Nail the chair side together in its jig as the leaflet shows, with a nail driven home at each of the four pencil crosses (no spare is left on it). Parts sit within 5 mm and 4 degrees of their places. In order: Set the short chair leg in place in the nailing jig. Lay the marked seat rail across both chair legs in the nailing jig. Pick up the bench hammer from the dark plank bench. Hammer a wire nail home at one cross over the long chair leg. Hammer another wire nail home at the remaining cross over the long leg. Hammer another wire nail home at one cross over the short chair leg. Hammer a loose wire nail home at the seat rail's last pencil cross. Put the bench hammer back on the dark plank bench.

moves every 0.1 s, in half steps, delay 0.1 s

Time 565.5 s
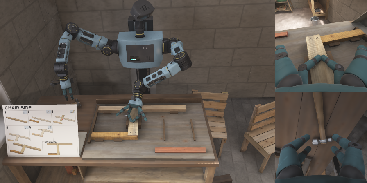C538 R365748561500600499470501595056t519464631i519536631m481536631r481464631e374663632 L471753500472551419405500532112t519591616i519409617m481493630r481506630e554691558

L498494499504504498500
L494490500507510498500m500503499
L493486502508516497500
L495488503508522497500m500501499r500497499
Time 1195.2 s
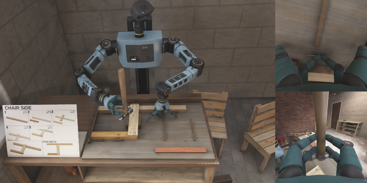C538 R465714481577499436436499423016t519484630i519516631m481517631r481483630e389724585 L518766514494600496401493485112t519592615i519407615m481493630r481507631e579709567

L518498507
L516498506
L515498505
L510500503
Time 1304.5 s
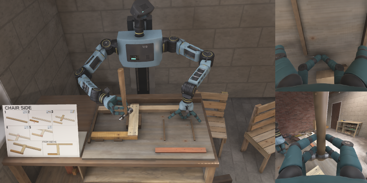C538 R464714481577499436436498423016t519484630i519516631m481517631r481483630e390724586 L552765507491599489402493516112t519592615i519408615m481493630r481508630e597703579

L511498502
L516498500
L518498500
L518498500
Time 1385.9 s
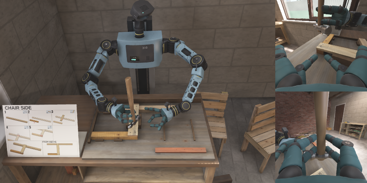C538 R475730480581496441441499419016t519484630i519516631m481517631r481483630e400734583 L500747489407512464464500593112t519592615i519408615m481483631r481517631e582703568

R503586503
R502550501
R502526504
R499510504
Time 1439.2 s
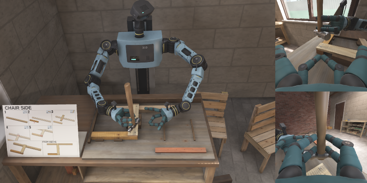C538 R474737479581497441441503419016t519484629i519517631m481517631r481483630e404737584 L499747489407512464464500593112t519592615i519408615m481493630r481507630e582703568

R496390507491500489500e475476495
R498454506495500496500e489490498
R506604502507498511500e537518497
R502548504505500504500e516512500
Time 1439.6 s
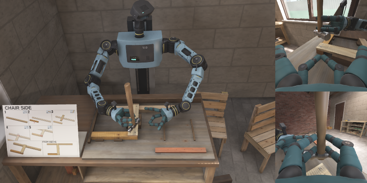C538 R474737479581497441441503419016t519484629i519517631m481517631r481483630e404737584 L500747489407512464464500593112t519592615i519408615m481493630r481507630e582703568

R496388507493500489500e477476493
R498454506498500496500e489492498
R505604504507500511500e536522501
R502550504502500504500e518514500
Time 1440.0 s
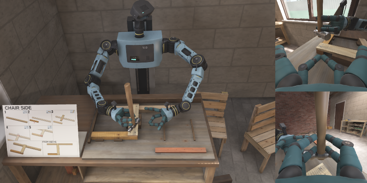C538 R474742479581499441441503419016t519484629i519517631m481517631r481483630e406740584 L499747489407512464464500593112t519592615i519408615m481493630r481507630e582703568

R498388506492500488500e477474493
R499454504498500496500e490490497
R506604502508500509500e535520499
R502550504503500505500e517514502
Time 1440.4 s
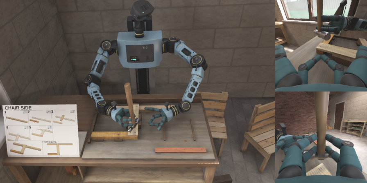C538 R474742479581499441441503419016t519484629i519517631m481517631r481483630e406740584 L499747489407512464464500593112t519592615i519408615m481493630r481507630e582703568

R496378507492500488500e472472492
R498384509494500492500e467470493
R505502510502498504500e498494496
R506588505e524520502
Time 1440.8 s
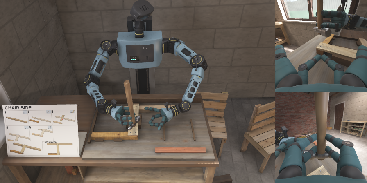C538 R474731479581495441441503419016t519484629i519517631m481517631r481483630e403737584 L500747489407512464464500593112t519592615i519408615m481493630r481507630e582703568

R504584501503500505500e531524503
R502550501
R500526503502500501500
R500510506
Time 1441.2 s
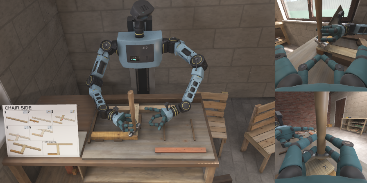C538 R475745479581499441441503419016t519484629i519517631m481517631r481483630e406740585 L500747489407512464464500593112t519592615i519408615m481493630r481507630e582703568

hold
hold
hold
R495410503494500492500
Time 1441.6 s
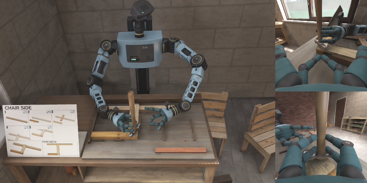C538 R475745479581499441442503419016t519484629i519517631m481517631r481483630e407740585 L500747489407512464464500593112t519592615i519408615m481493630r481507630e582703568

R490356505490500487500
R496474502498500499500e497492495
R504636501510500513500e543524500
R502560501505500504500e518514500
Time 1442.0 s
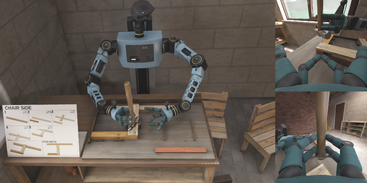C538 R474736479581497441441503419016t519484629i519517631m481517631r481483630e404737584 L499747489407512464464500593112t519592615i519408615m481493630r481507630e582703568

R498390506492500488500e477476493
R499456504497500497500e489490498
R505604504507500511500e535520499
R502550504505500504500e517514502
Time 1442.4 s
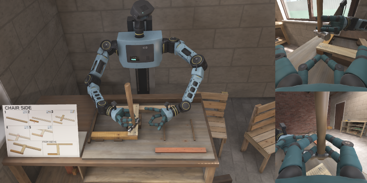C538 R474737479581497441441503419016t519484629i519517631m481517631r481483630e404738584 L500747489407512464464500593112t519592615i519408615m481493630r481507630e582703568

R496390507492500488500e477476493
R499456504498500496500e489490498
R506604502507500511500e535520499
R502548504503500505500e516512500
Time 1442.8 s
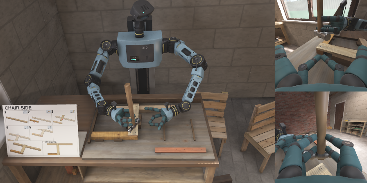C538 R474737479581497441441503419016t519484629i519517631m481517631r481483630e404738584 L500747489407512464464500593112t519592615i519408615m481493630r481507630e582703568

R496388507492500488500e477476493
R498454506498500496500e489490498
R505604504508498509500e535520499
R502550504503498505500e518512500
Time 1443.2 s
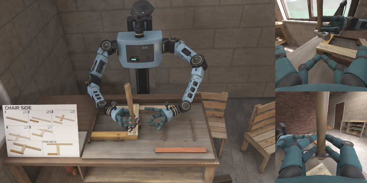C538 R474742479581499441441503419016t519484629i519517631m481517631r481483630e406740584 L499747489407512464464500593112t519592615i519408615m481493630r481507630e582703568

R496390507491500489500e477476493
R499454504497500497500e489490498
R506602502508500509500e535520499
R503548503503500503500e517512502
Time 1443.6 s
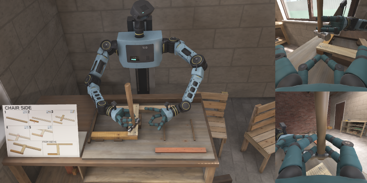C538 R474737479581497441441503419016t519484629i519517631m481517631r481483630e404738584 L500747489407512464464500593112t519592615i519408615m481493630r481507630e582703568

R496390507492500488500e475476495
R498454506497500497500e489490498
R505604504507500511500e535520499
R502548504505500504500e518512500
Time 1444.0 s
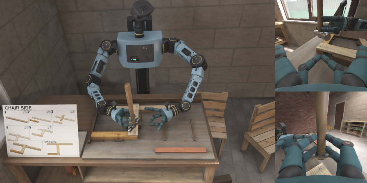C538 R474737479581497441441503419016t519484629i519517631m481517631r481483630e404738584 L500747489407512464464500593112t519592615i519408615m481493630r481507630e582703568

R496390507492500488500e477476493
R499454504498500496500e490490497
R506604502507500511500e535520499
R503548503503500503500e517512499
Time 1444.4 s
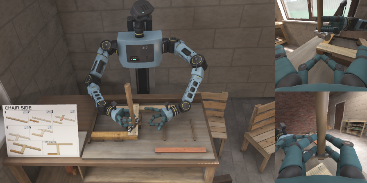C538 R474742479581499441441503419016t519484629i519517631m481517631r481483630e406740584 L499747489407512464464500593112t519592615i519408615m481493630r481507630e582703568

R496390507492500488500
R498454506497500497500
R505604504507498511500
R502548504505498504500e518512500
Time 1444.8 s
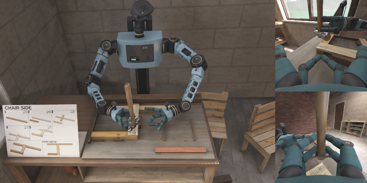C538 R474737479581497441441503419016t519484629i519517631m481517631r481483630e404738584 L500747489407512464464500593112t519592615i519408615m481493630r481507630e582703568

R496390507493500489500e474474494
R499454504497500497500e486488498
R506604502507500511500e535518499
R503548503503500503500e517512502
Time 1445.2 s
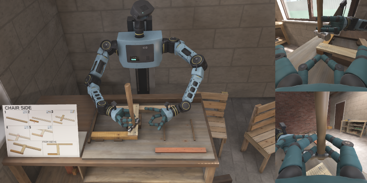C538 R474742479581499441441503419016t519484629i519517631m481517631r481483630e406740584 L499747489407512464464500593112t519592615i519408615m481493630r481507630e582703568

R496390507492500488500e475476495
R499454507497500495500e489490498
R505604504507500511500e535520499
R502548504505500504500e517512502
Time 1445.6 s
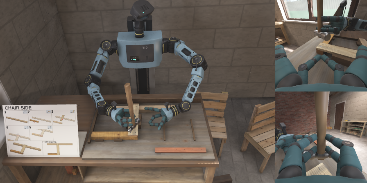C538 R474737479581497441441503419016t519484629i519517631m481517630r481483630e404738584 L500747489407512464464500593112t519592615i519408615m481493630r481507630e582703568

R496390507493500489500e477476493
R499454504498500496500e490490497
R506604502507500511500e535520499
R503548503502500504500e517514499
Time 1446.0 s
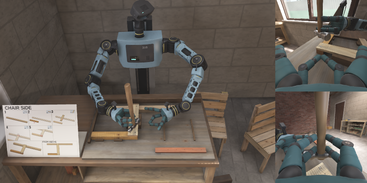C538 R474737479581497441441503419016t519484629i519517631m481517630r481483630e404738584 L500747489407512464464500593112t519592615i519408615m481493630r481507630e582703568

R496390507492500488500e477476493
R498454506497500495500e489490498
R505602504507498511500e535518499
R502548504503498505500e518512500
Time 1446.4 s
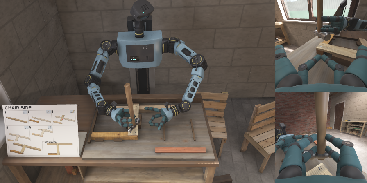C538 R474742479581498441441503419016t519484629i519517631m481517630r481483630e406740584 L499747489407512464464500593112t519592615i519408615m481493630r481507630e582703568

R496378507492500488500e472472492
R498384509494500492500
R505502510503500503500
R508590507508500509500
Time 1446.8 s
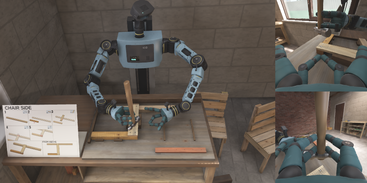C538 R474731479581495441441503419016t519484629i519517631m481517630r481483630e403737584 L500747489407512464464500593112t519592615i519408615m481493630r481507630e582703568

R507584501
R502550501
R500526503
hold
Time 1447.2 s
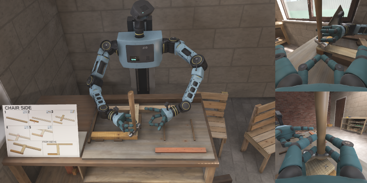C538 R475745479581499441441503419016t519484629i519517631m481517630r481483630e407741585 L500747489407512464464500593112t519592615i519408615m481493630r481507630e582703568

R499502504
hold
hold
R495410503494500492500
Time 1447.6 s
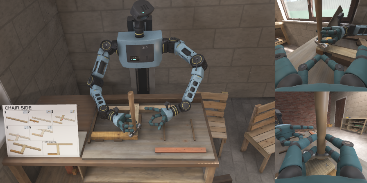C538 R475745479581499441441503419016t519484629i519517631m481517631r481483630e407741585 L500747489407512464464500593112t519592615i519408615m481493630r481507630e582703568

R490356505490500487500e465464489
R494474500498500499500e495488493
R504636501510500513500e542524497
R503560500503500505500e521514500
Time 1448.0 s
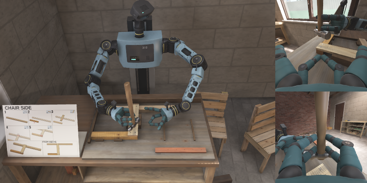C538 R474737479581497441441503419016t519484629i519517631m481517630r481483630e404738584 L499747489407512464464500593112t519592615i519408615m481493630r481507630e582703568

R498392506492500491500e477476493
R499456504497500497500e490490497
R505602504508498509500e535520499
R502548504503500503500e518512500
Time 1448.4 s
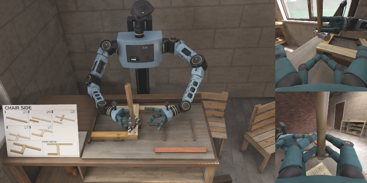C538 R474738479581497441441502419016t519484629i519517631m481517630r481483630e404738584 L500747489407512464464500593112t519592615i519408615m481493630r481507630e582703568

R496388507492500488500e477476493
R499456504497500497500e489490498
R506604502507500511500e535520499
R502548504503500503500e517512502
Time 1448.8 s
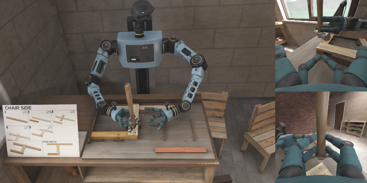C538 R474738479581497441441503419016t519484629i519517631m481517630r481483630e404738584 L500747489407512464464500593112t519592615i519408615m481493630r481507630e582703568

R496388507492500488500e477476493
R500454506497500497500e490490497
R506604502507498511500e537518497
R502548504505500504500e516512500
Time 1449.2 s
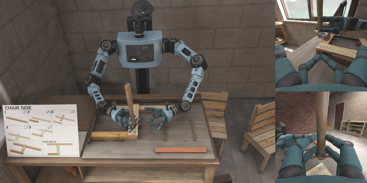C538 R474738479581497441441502419016t519484629i519517631m481517630r481483630e404738584 L500747489407512464464500593112t519592615i519408615m481493630r481507630e582703568

R496390507493500489500e475476495
R498454506497500497500e489492498
R505604504507500511500e535520499
R502548504503500503500e516512500
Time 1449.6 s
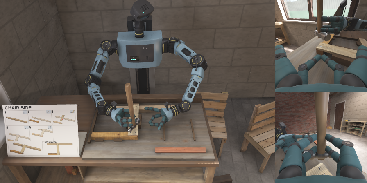C538 R474738479581497441441502419016t519484629i519517631m481517630r481483630e404738584 L500747489407512464464500593112t519592615i519408615m481493630r481507630e582703568

R496390507492500488500e477476493
R499456504498500496500e490490497
R506604502507500511500e537520497
R505548504503500503500e518512500
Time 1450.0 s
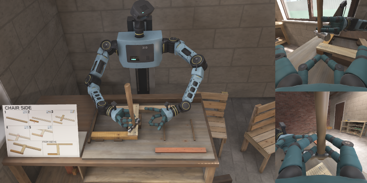C538 R474738479581497441441503419016t519484629i519517631m481517630r481483630e404738584 L500747489407512464464500593112t519592615i519408615m481493630r481507630e582703568

R496388507492500488500
R499454504497500497500
R505604504507498511500
R502548504505498504500e516512500
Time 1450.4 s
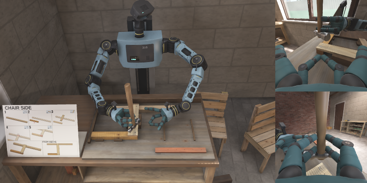C538 R474742479581498441441502419016t519484629i519517631m481517630r481483630e407740585 L499747489407512464464500593112t519592615i519408615m481493630r481507630e582703568

R496390507493500489500e472474492
R499454504498500496500e484488497
R506604502507500511500e535518499
R503548505502500504500e517512502
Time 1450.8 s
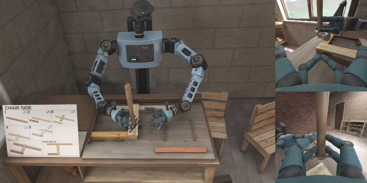C538 R474738479581497441441503419016t519484629i519517631m481517630r481483630e404738584 L499747489407512464464500593112t519592615i519408615m481493630r481507630e582703568

R496390507492500488500e475476495
R499456504497500495500e489490498
R506604502508500509500
R502548504503500505500
